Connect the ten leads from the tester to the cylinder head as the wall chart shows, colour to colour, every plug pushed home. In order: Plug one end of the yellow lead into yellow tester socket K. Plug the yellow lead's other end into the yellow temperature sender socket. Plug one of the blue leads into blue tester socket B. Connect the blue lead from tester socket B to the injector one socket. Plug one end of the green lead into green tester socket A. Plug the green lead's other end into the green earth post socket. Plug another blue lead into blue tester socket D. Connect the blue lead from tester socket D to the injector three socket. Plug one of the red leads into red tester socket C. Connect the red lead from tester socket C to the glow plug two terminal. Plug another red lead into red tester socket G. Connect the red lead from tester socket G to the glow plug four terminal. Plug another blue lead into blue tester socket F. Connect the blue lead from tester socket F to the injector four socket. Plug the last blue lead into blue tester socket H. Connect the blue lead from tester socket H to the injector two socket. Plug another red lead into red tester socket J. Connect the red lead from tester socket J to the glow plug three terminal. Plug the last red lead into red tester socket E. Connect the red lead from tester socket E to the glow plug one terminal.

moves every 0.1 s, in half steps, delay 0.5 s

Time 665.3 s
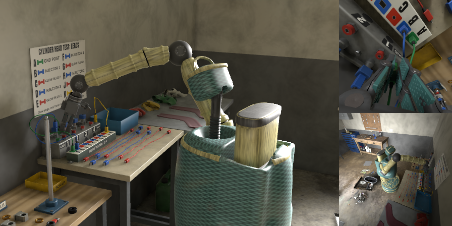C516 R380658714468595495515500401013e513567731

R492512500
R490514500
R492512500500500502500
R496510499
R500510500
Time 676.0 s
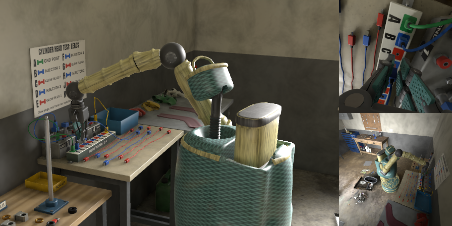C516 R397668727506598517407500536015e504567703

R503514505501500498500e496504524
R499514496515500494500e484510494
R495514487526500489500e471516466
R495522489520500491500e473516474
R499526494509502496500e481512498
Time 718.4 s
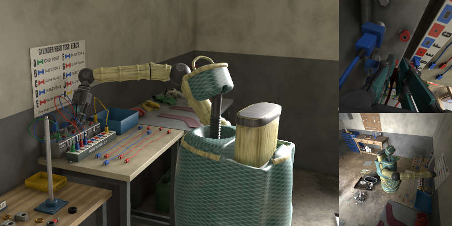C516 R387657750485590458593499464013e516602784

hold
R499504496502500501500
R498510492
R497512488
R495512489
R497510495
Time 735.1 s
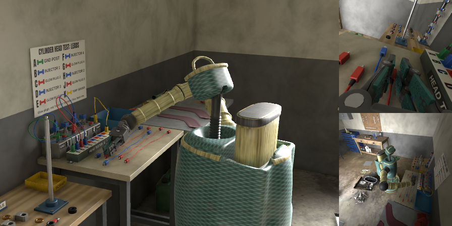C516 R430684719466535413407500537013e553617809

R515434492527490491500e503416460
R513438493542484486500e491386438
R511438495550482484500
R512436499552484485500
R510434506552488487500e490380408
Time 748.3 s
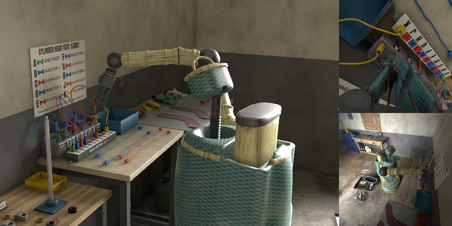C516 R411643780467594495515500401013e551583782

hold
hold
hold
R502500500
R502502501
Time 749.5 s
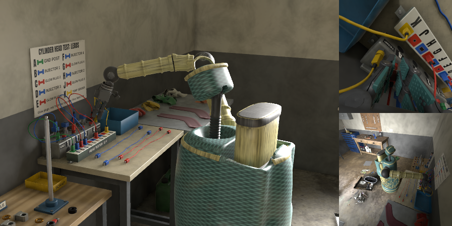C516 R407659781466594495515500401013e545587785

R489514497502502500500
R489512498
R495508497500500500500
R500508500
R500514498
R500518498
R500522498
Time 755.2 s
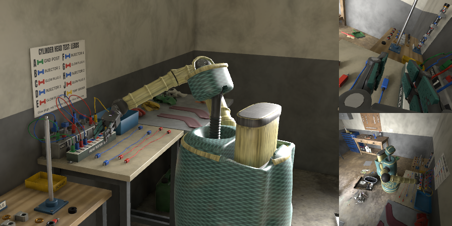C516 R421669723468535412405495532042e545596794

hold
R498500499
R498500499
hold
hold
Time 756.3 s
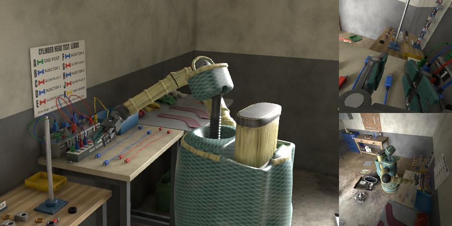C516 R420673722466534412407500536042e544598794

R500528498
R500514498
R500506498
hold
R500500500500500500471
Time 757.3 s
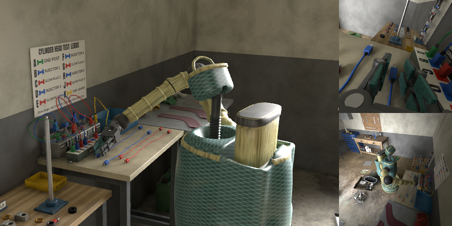C516 R420685720465534413407500537029e539603797

R506472499501500498500
R514446497509500496500
R517434494526498489500e531416441
R515436492541498484500e527398417
R513436495549500480500e520384390
R516436496551500479500e515376360
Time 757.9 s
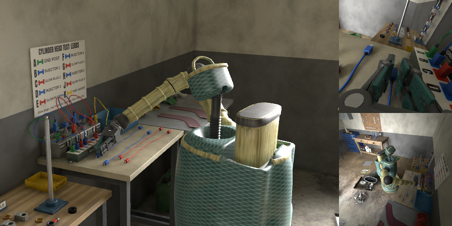C516 R420684720465535413407500537015e539603797

R515436501551500479500e506382340
R510442506552500479500e498398332
R497464523552500479500
R483492541551500479500
R467514551550500477500
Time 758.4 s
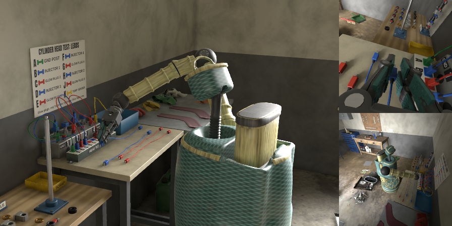C516 R424665719473567431407500537015e548575772

R459524549552500477500
R453526544552500479500
R451528543551500481500
R449528543549498482500e400526393
R448528541543500483500e409534430
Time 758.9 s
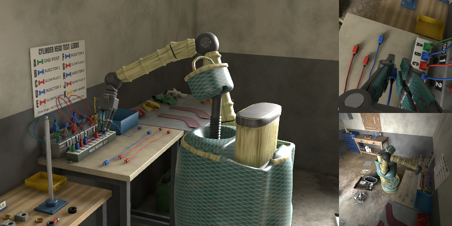C516 R423657726486592464407500537015e544558740

R453528536528500489500e433532488
R461528532e453528520
R476518520
hold
hold
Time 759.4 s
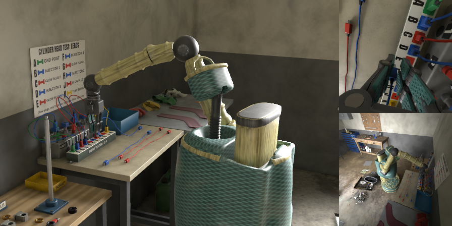C516 R411664738504600508407500536015e519559709

hold
hold
hold
R502500501
R502500501
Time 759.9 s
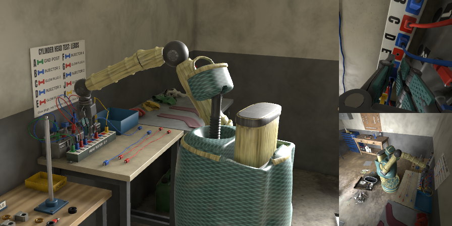C516 R404668743507598517407500537015e508565709

hold
hold
R500506502
R502514508
R502516510
R502514508502500500500
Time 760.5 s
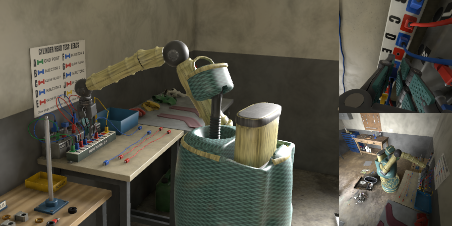C516 R404668744507598517407500537015e508565709

R499512496515500494500e485506479
R497516488526500489500e474512461
R495524489524500490500e473516474
R498528492517500492500e479514499
R499526496e488510519
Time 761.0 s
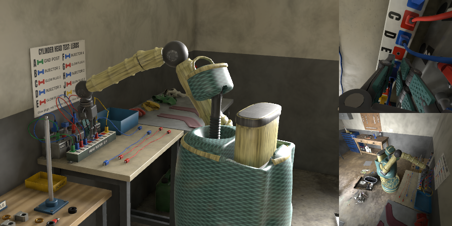C516 R404671745507598517407500537015e507566709

R501526498e495506530
R502518500492500502500e506502548
R502514501486500503500e512500557
R500508500490500502500e507502537
R500506498498500499500e500502508
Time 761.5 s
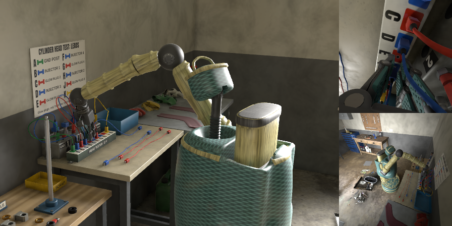C516 R404675743513593536407499536015e502568704

R500504498e496502501
R500504498500500500500e499500504
Re499500506
hold
R500504498498500500510
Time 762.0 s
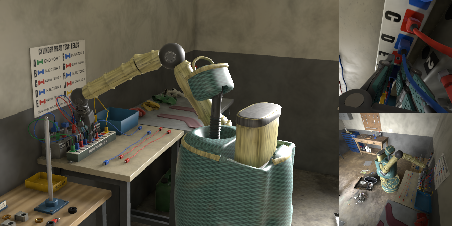C516 R404675743512594533407500536015e504568710

hold
hold
hold
R502494500
R499472488
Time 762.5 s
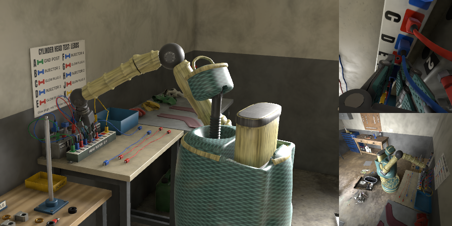C516 R404675743512593534407499536015e503568710

R504446472500500498500
R529436460499492494500
R555440456495480487500e559466496
R567452461493470479500e559472512
R566464465494462475500e548478521
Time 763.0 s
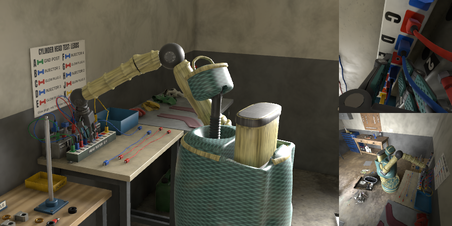C516 R404675743512594533407500536025e504568711

R564468468493458471500
R567466469492456469500
R567466471494456468500
R566466476496456468500e539488517
R565468496496458466500
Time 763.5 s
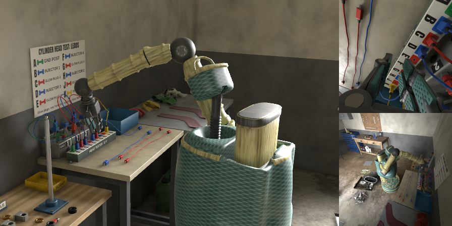C516 R415660733517593532403511520025e515561709

R561470524496460466500
R545478549496460466500
R530486565498460466500e505510552
R521492577499460463500e495514557
R518494582499460463500e494514553
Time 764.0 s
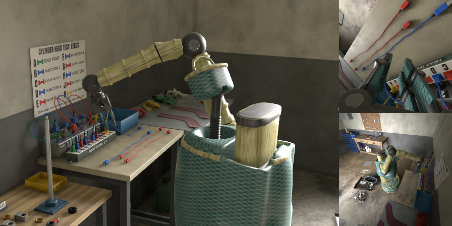C516 R433650725528588538410538479025e527556713

R518492580499460463500e497514548
R518494580499462463500e498514544
R516494581499462461500e499514539
R515492579501462461500e501514539
R518492580501464461500e505514538
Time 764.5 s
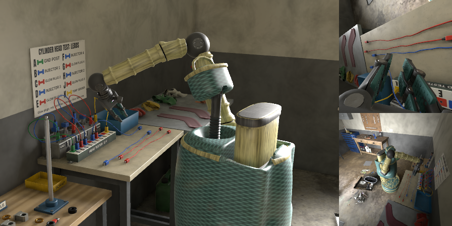C516 R443645743539577550444563447025e532558728

R518494580499466461500e507512537
R518494580499464461500e510510534
R517492578498464459517e512510534
R515492579498466457500e512510532
R513492579496468460500e516510531
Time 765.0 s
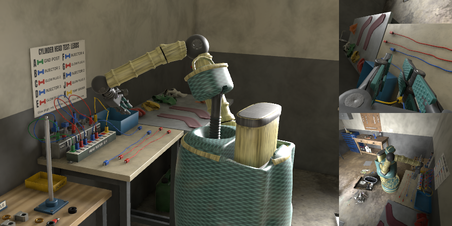C516 R447643763544565562485574434025e533561738

R515492579496468460500e520508530
R518494580496466458500e524508531
R517500578493468456500e524508531
R515508577493468456500e522510532
R513522571492468459500e518512531
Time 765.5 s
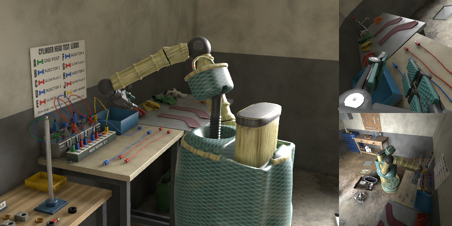C516 R452641786544549576538566435042e537564749

R514538567492470459500e514516534
R512550559490470457500e508518533
R510560551488470458500e506520532
R510568549489472462500e502522534
R509568547490476467500e500522533
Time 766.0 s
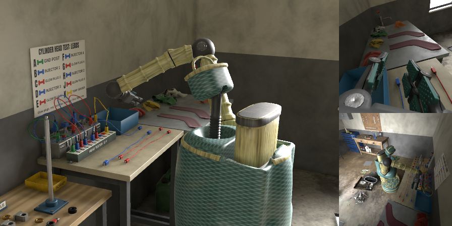C516 R456641805538538584574543448042e542566756

R505544530493484481500e499514523
R500514508e502504508
hold
R500500498
R500502502500500500488
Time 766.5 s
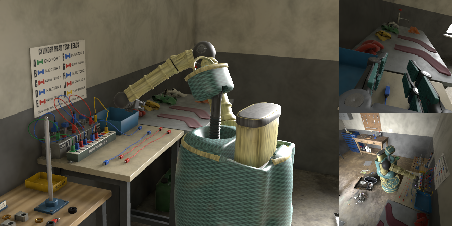C516 R459657821529534589594506467042e544571765

R502514508
R503534514
R501560512e477524522
R499576506502498500500e467532527
R500576502e464530521
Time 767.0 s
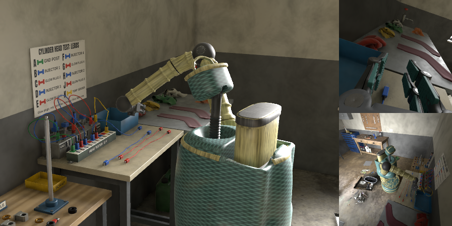C516 R459661823526535590596500472042e544573768

R502564501e469526516
R502544500e479520513
R501532498e484514510
R500516498e491508504
R498506499
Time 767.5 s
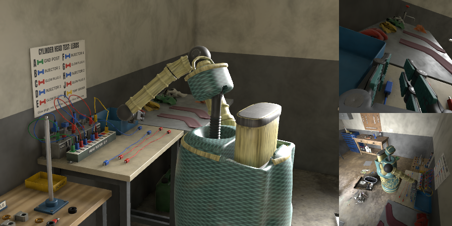C516 R460675826526534591596500473030e539578772

hold
hold
R502500500500500500470
hold
hold
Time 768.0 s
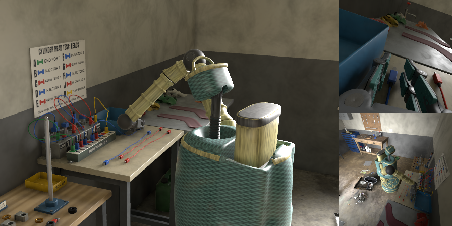C516 R460684826526534591596500473030e533582775

hold
hold
hold
R495470497498502500500
R488438493495502503500e530478489
R478408487483506514500e559474496
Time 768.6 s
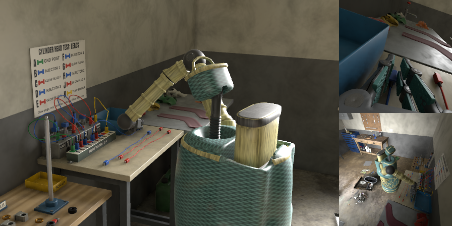C516 R460684826526534591596500473015e533582775

R469396483471508524500e571478503
R460390481465508525500e567484506
R453386476463508527500e553492508
R451388477463506527500e541498508
R451388477463504527500e531500509
R451390477463502526500e519504510
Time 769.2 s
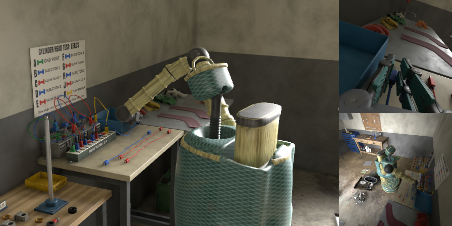C516 R457673824526540588595503470015e539578773

R449392475463500524500e504506509
R446394474462496522500e490508509
R440398472460494520500e473510507
R423422463459492518500e446518505
R403450456461490516500e420526503
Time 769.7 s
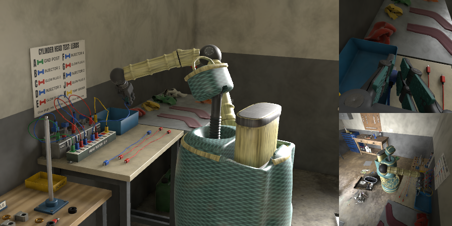C516 R444639817516575564591515460015e554576776

R389478449458490512500e402534501
R386498446457490510500e394544503
R390522447457488510500
R397546451457488509500
R423578461468492506500
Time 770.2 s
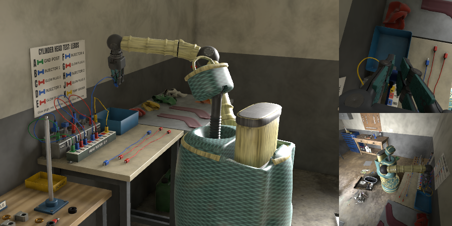C516 R429615810499594535589516458015e548579777

R450608473482496502500
R471616482e496542536
R476612487
R481592488
R485564491
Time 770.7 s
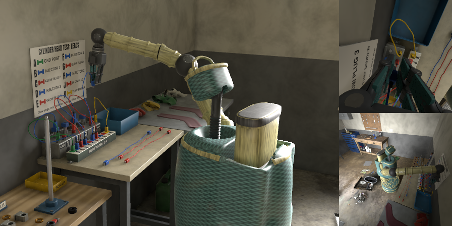C516 R401616796489599495592508463015e521591777

R495532495
hold
hold
R500498500
R500500500498500500500
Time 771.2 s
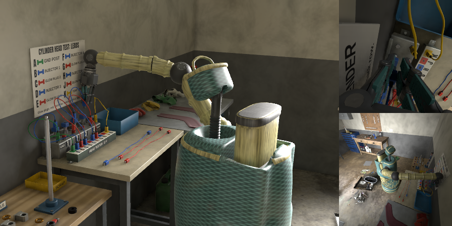C516 R391645790489599487593506464015e516601784

hold
hold
hold
hold
hold
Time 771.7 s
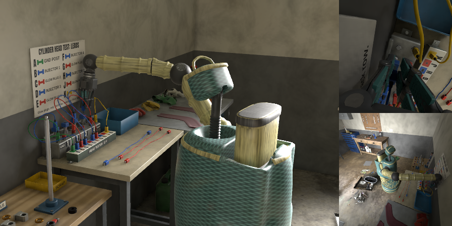C516 R390648790488599487593506464015e516602785

R495506495502500501500
R492512492
R493514489
R496514491498502500500
R500512500485500506500
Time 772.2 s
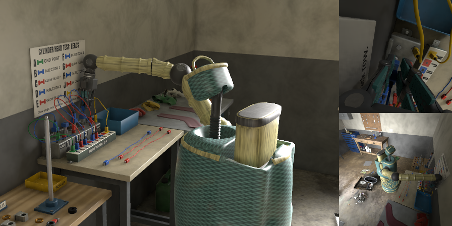C516 R390648790488598486593506464015e516602785

R504514509474498511500
R502522510473498509500
R498526507482498502500
R497526503492500500500
R499526502
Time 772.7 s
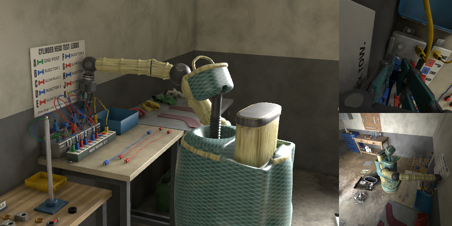C516 R389651788487598486593507463015e516602785

R498522500508502498500e498504500
R498518499513500493500
R498508499507500494500
R498504500500500500500
R499502502
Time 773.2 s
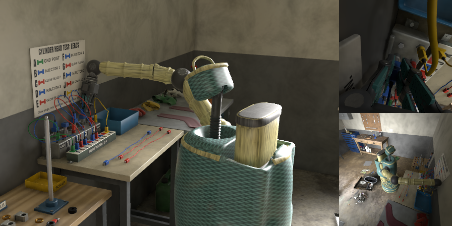C516 R390654790481593468593506463015e519611793

hold
R498502500
hold
hold
hold
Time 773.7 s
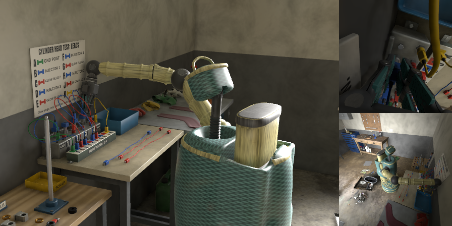C516 R389655790483594470593505463015e518611792

hold
hold
hold
R498502500502500500510
hold
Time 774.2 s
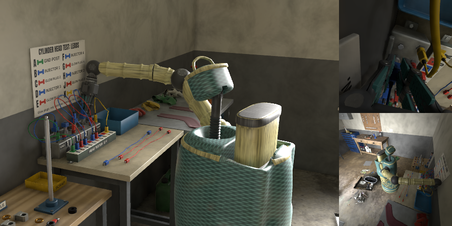C516 R389655790483594470593505464015e518611792

hold
hold
R502488501500500500500
R508462508
R513428511
R517402502
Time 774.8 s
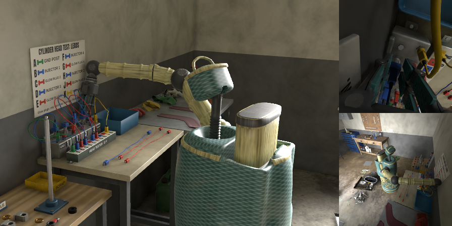C516 R389655790483594471593505463025e518610792

R520386499
R523382503e498468474
R532388503505500497500e504464472
R553406497517500492500e526448471
R580426482528500487500e557434472
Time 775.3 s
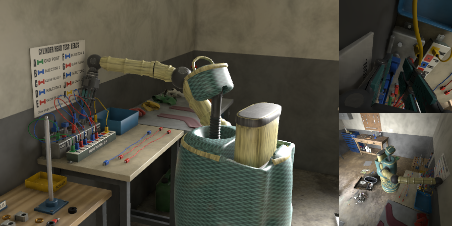C516 R392641792483594471593505463025e519606789

R601460467539502484500e586428475
R609488459545502481500e599428474
R615500457546500478500e598432470
R613508464546500478539e591442467
R612530479546502478500e586454471
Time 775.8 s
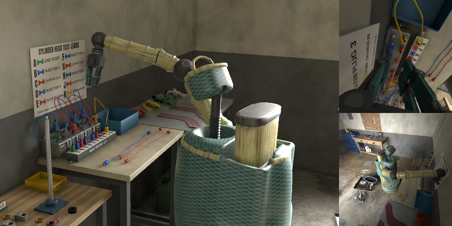C516 R402616792486597478593505464025e521596783

R602556498546502478500e570466477
R584580516546502478500e550478484
R569594530546500478500e528484487
R560600537544500479500e511488487
R560602537544502479500e498490484
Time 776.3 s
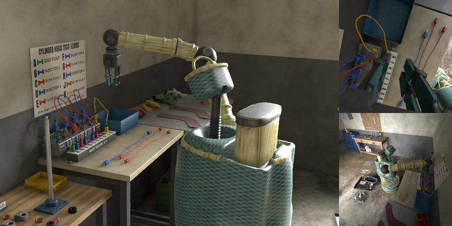C516 R434615782504597524593505464051e551576775

R562602534546502478500e486490483
R560600535546502478500e473492482
R560600535546500478500e458494481
R558602535545500481500e443500485
R555604532541500482500e430510492
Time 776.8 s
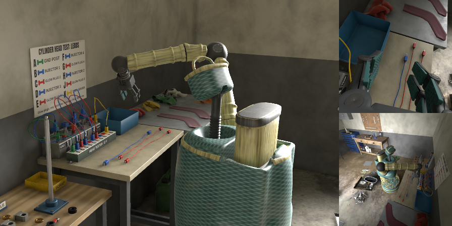C516 R452636789519579558594503465064e559572772

R545592526532500486500e434516498
R524550513
R508514500
hold
hold
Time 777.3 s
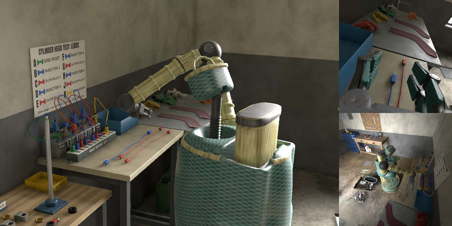C516 R468663799531544584594502465064e551571767

hold
R502512508500502498465
R502528516500504498500
R502542516500504500500e474522519
R504544509500504500500e474522521
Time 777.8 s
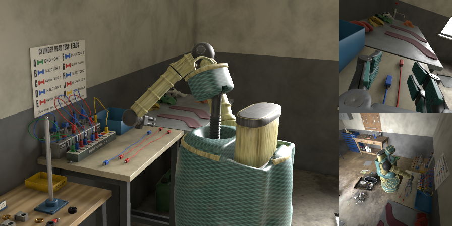C516 R473672801532534588594501465064e543573767

R503538503e477520514
R500528500e483514508
R500516498
R500506498
R500502500
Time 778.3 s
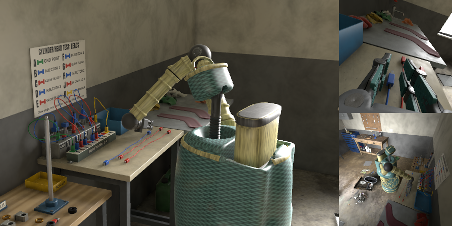C516 R473679804535534587593500463029e539575769

hold
R500500500500500500471
hold
hold
hold
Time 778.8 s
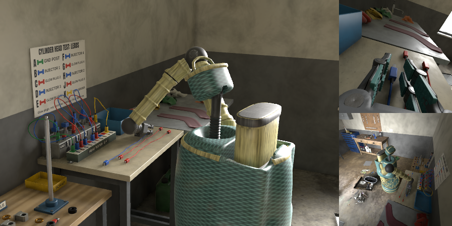C516 R473684804536534587593500462029e535579771

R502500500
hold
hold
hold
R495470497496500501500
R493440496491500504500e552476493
